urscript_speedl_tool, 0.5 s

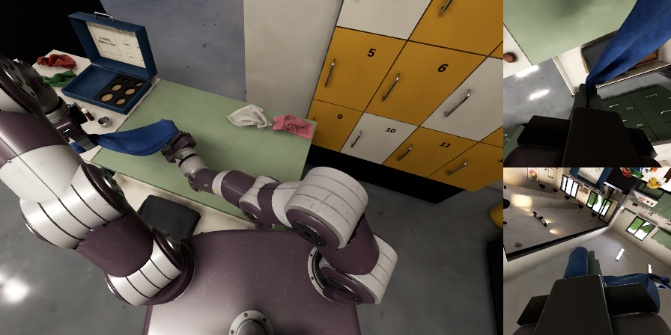R -283 561 480, -60 -18 78, -72 54 -43, 9. L -474 534 387, 0 100 1, 61 1 -79, 8. Base. Head 0 60. Camera 1066, 0 87 50, 100 0 0

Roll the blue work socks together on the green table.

speedl(in_tool([0.000, -0.001, 0.000, 0.00, 0.00, 0.21]), a=5) # right
rq_move(254) # right
speedl(in_tool([0.003, 0.000, 0.000, 0.00, 0.00, 0.00]), a=5) # left
rq_move(242) # left
set_base([0.000, 0.000, 0.000])
set_head([0.00, 0.00])
